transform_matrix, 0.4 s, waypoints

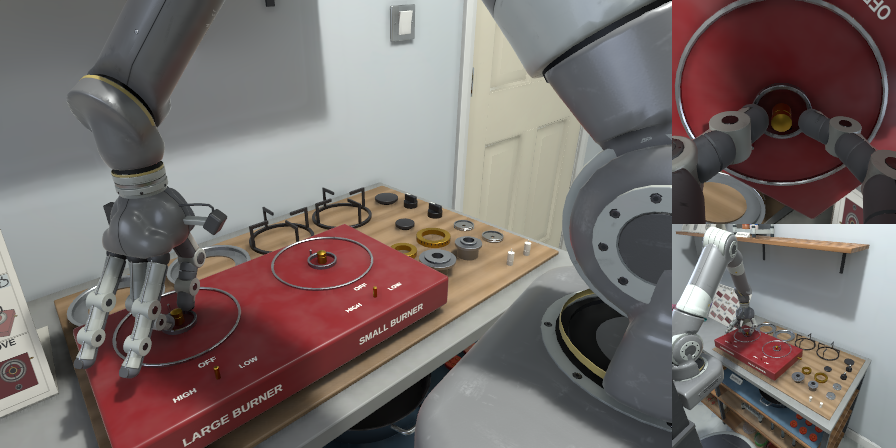R 575 121 929, 0 0 -100, -44 90 0, 22, tips 0 -24 176, 30 122 159, 0 21 178, -30 125 157. Base. Camera 46 322 1289, 64 -64 -43, -73 -68 -6
matrix: -0.899 -0.439 0.001 0.575 -0.439 0.899 0.001 0.121 -0.001 0.000 -1.000 0.929; gripper: 0.022; thumb: 0.000 -0.024 0.176; index: 0.030 0.122 0.159; middle: 0.000 0.021 0.178; ring: -0.030 0.125 0.157
base: 0.000 0.000 0.000

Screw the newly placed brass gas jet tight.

matrix: -0.234 -0.972 0.002 0.574 -0.972 0.234 0.001 0.120 -0.001 -0.001 -1.000 0.930; index: 0.030 0.126 0.156; ring: -0.030 0.124 0.157
